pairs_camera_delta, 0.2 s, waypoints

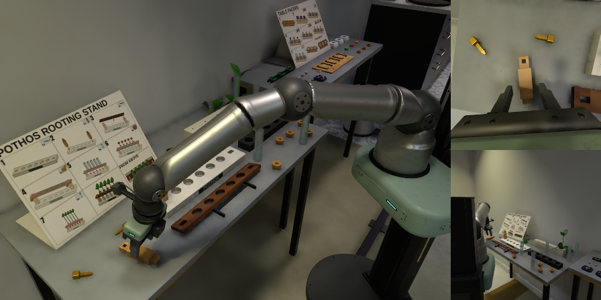R -209 235 871, -24 74 63, 41 -51 75, 52. Camera 1523, 0 -82 -57

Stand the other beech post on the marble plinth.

position x=-5 y=+17 z=+15 rotation rx=+0.0 ry=-0.1 rz=+0.1
